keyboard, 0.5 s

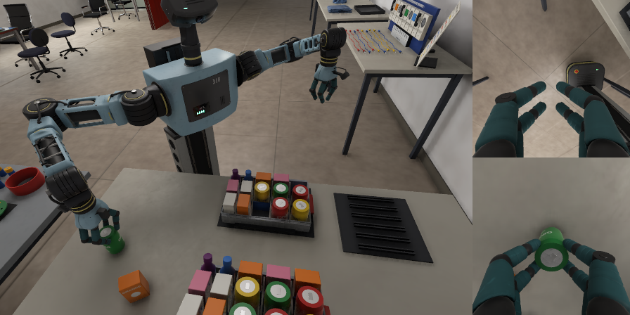R -432 618 392, 0 100 0, 17 0 99, 30, tips 19 -22 130, 19 24 131, -19 23 131, -19 -23 131. L 320 472 895, 0 100 0, -82 0 -57, 14, tips 18 15 131, 19 -15 131, -19 -16 131, -19 15 131. Base. Camera 703, -4 66 75, 100 6 0

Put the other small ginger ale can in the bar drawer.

R> d14 r60 w2 x16 thumb 0 3 -2 index 0 -4 -3 middle 0 -4 -3 ring 0 4 -3
